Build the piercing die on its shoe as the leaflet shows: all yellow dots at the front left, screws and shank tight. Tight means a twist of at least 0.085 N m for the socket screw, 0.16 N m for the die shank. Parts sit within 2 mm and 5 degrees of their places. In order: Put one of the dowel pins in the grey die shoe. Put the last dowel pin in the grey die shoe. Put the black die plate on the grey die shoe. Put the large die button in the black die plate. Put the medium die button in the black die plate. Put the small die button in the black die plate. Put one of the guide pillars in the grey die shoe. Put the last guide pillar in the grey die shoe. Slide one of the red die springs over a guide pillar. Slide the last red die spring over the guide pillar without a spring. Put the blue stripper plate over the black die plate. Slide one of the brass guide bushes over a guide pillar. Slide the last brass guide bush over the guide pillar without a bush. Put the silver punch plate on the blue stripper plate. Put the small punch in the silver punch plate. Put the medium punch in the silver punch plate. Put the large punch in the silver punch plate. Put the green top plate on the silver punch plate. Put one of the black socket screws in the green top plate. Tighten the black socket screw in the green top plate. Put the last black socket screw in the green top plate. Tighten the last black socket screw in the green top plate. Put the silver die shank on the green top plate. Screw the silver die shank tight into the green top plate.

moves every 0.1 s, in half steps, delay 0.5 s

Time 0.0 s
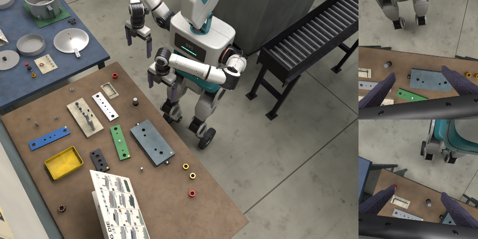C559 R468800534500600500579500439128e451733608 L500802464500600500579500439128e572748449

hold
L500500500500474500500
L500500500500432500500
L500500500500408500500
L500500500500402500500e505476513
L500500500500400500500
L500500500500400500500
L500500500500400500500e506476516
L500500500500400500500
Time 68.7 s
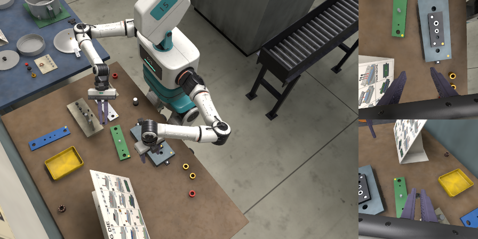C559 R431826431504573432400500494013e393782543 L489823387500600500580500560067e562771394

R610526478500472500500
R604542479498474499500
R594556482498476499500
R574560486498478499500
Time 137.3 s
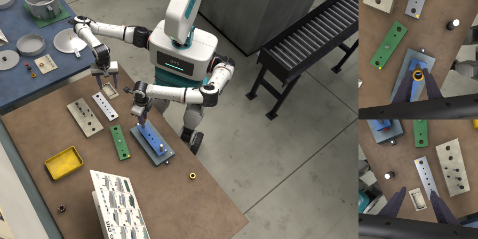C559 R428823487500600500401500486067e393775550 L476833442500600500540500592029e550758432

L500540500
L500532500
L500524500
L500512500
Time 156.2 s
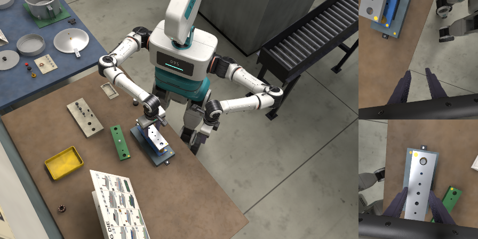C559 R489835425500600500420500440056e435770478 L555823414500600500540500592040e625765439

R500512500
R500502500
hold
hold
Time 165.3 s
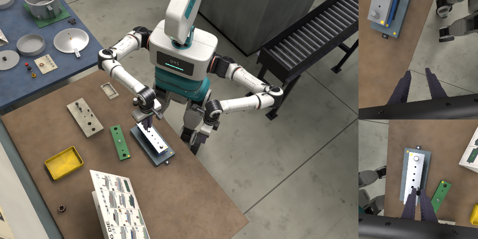C559 R487820422499600501420499440012e439762478 L555823414500600500540500592040e625765439

hold
hold
R500506500
R498514499498500499500
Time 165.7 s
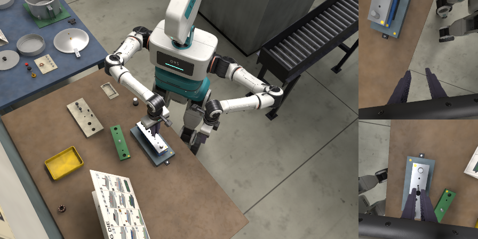C559 R493826420499600500420499440012e444765475 L555823414500600500540500592040e625765439

R498516499
R500516500
R502520501
R500526500
R500536500
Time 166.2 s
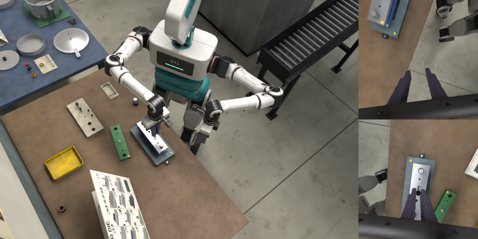C559 R493828420499600499420499440012e443766475 L555823414500600500540500592040e625765439

R499542502
R500538500
R500526500
R502514501
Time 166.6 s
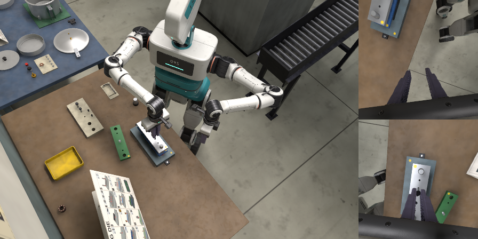C559 R493832420499600499420499440012e442768475 L555823414500600500540500592040e625765439

hold
hold
hold
R500500500501500498514
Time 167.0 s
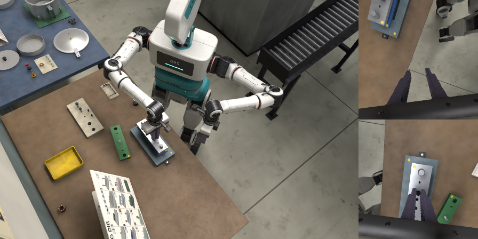C559 R493840420500600499420499440012e442772475 L555823414500600500540500592040e625765439

R500498500501500498512
R500498500500500500500
hold
hold
hold
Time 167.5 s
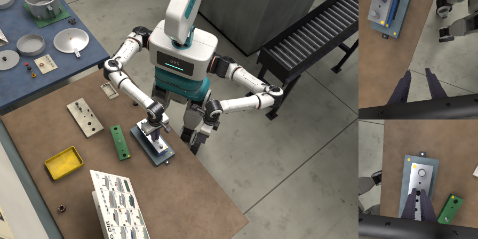C559 R493840420500600499420500440012e441772475 L555823414500600500540500592040e625765439

hold
hold
R499480502500500500507
R492458504
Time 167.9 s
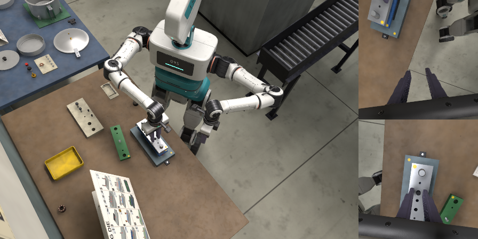C559 R493840420500600499420500440024e441772475 L555823414500600500540500592040e625765439

R464446516
R436448531
R418464539e429478545
R410484544e424488551
R406498546e422500557
R406502546e428504559
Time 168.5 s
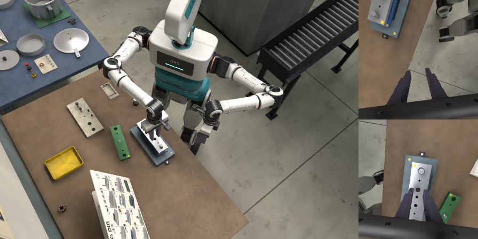C559 R492834421500600499420499440031e441770475 L555823414500600500540500592040e625765439

R406506546
R407508547
R407510547
R407510544
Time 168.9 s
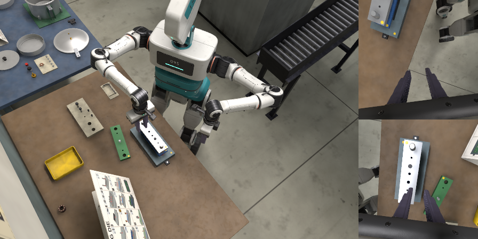C559 R471828430500600499420499440031e422766488 L555823414500600500540500592040e625765439

R407508544
R407508547
R406508546
R407508544e473508569
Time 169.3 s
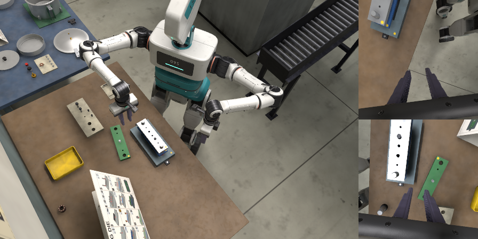C559 R450829440500600499420499440031e407768502 L555823414500600500540500592040e625765439

R407508544
R409508545
R407512547502500501500
R407516544
